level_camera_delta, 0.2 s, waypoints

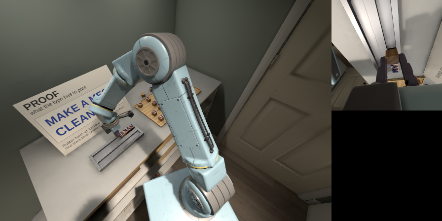R -240 565 344, 1 100 -1, -75 1 66, 25. Head -18 49. Camera 645, 0 75 66, 100 0 0

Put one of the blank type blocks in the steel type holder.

R497500497500501500475
